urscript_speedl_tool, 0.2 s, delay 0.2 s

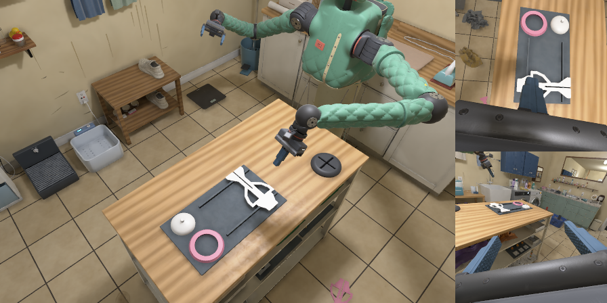R -83 955 1679, -13 9 -99, -91 -40 8, 110. L 194 943 765, -45 84 -31, -56 0 83, 0. Base. Camera 2124, 1 75 66, 100 -1 0

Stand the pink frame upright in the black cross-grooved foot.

speedl(in_tool([0.002, -0.001, 0.005, 0.00, 0.00, 0.00]), a=5) # right
rq_move(0) # right
speedl(in_tool([0.000, -0.005, 0.004, 0.00, 0.00, 0.00]), a=5) # left
rq_move(255) # left
set_base([-0.002, 0.243, -0.01])
